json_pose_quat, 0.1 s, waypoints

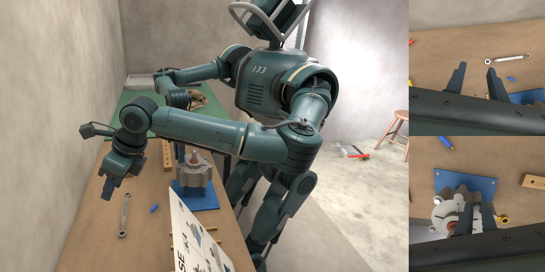R 389 41 136, -1 0 -100, 17 -98 0, 15. L 615 253 221, 35 -23 -91, -53 -85 1, 38. Base. Camera 606 782 598, -34 -83 -44, -93 37 2
{"right": {"position": [0.389, 0.041, 0.136], "rotation": [0.001, -0.996, -0.087, 0.005], "gripper": 0.015}, "left": {"position": [0.615, 0.253, 0.221], "rotation": [0.062, 0.939, -0.270, 0.204], "gripper": 0.038}, "base": [0.000, 0.000, 0.000]}

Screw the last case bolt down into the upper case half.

{"right": {"rotation": [0.003, -0.908, -0.418, 0.004]}, "left": {"position": [0.615, 0.254, 0.221], "rotation": [0.062, 0.940, -0.270, 0.200]}}
